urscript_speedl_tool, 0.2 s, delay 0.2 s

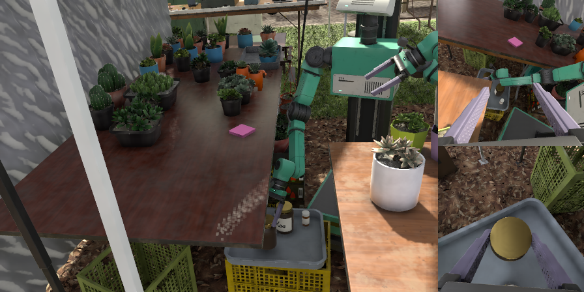R 94 1023 1257, -40 80 -44, -73 1 68, 70. L 488 487 1287, -77 59 24, 4 -33 94, 80. Camera 1443, -5 47 88, 100 10 0

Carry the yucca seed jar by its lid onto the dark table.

speedl(in_tool([0.002, 0.000, -0.001, 0.00, 0.00, 0.00]), a=5) # right
rq_move(63) # right
speedl(in_tool([0.000, 0.000, 0.000, 0.00, 0.00, 0.00]), a=5) # left
rq_move(0) # left
